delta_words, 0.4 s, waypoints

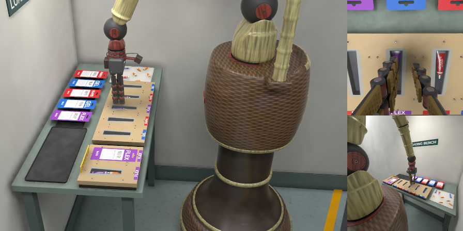R -189 803 1359, 0 100 0, 1 0 100, 23. Camera 871, 2 54 84, 100 -3 0

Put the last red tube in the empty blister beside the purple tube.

R left 7 up 9 away 157 ccw 2
